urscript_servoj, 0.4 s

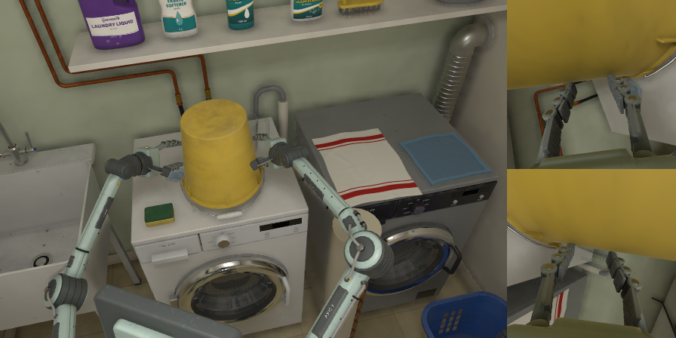R joints -40 134 39 76 -52 29 -87, 790 -331 1047, 83 24 -51, 52 1 85, 60. L joints 89 7 -50 53 -112 59 -85, 834 -67 1045, 65 -60 -47, -46 18 -87, 58. Torso joints 227. Camera -186 -160 1887, 72 -11 -68, -20 -98 -5
servoj([-0.7005, 2.3404, 0.6743, 1.3220, -0.9134, 0.5076, -1.5147]) # right
rq_move(122) # right
servoj([1.5607, 0.1298, -0.8640, 0.9197, -1.9634, 1.0277, -1.4814]) # left
rq_move(128) # left
set_torso([0.227])

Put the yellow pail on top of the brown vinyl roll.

servoj([-0.6679, 2.3631, 0.7741, 1.1798, -0.8242, 0.6898, -1.6092]) # right
rq_move(123) # right
servoj([1.7194, 0.0246, -0.8411, 0.7534, -1.9067, 1.0646, -1.4965]) # left
rq_move(125) # left
